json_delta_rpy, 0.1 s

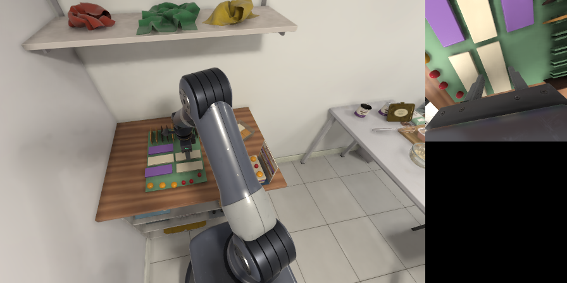R 548 113 39, 1 0 -100, 100 -8 1, 55. Base. Head -16 50. Camera 16 133 741, 62 -17 -77, -27 -96 0

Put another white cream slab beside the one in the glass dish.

{"arm": {"position": {"x": 0.3, "y": 0.4, "z": -5.4}}}
